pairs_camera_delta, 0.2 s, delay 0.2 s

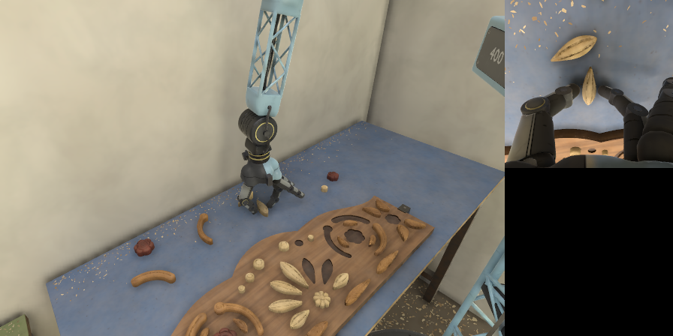R 31 116 956, 6 82 57, 90 -29 32, 33, tips 0 -29 176, 30 124 157, 0 27 178, -30 125 157. Base. Camera 661, -4 -82 -56

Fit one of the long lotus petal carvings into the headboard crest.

position x=+1 y=+1 z=+1 rotation rx=+0.1 ry=+0.2 rz=-0.3 grip=-10 thumb thumb_x=+0 thumb_y=+4 thumb_z=+0 index index_x=+0 index_y=-1 index_z=+0 middle middle_x=+0 middle_y=-6 middle_z=-1 ring ring_x=+0 ring_y=+0 ring_z=+0 | base forward=+0 left=+0 turn_left=+0.0
